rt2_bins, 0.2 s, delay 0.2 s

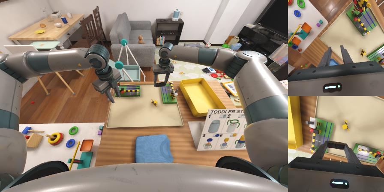R 644 -136 163, 1 1 -100, -14 99 0, 69. L 463 159 240, 0 0 -100, 81 -58 1, 39. Camera 131 -1 695, 60 -1 -80, -2 -100 0

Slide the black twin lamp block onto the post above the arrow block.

0 120 110 137 128 128 69 138 128 128 128 128 128 128 178
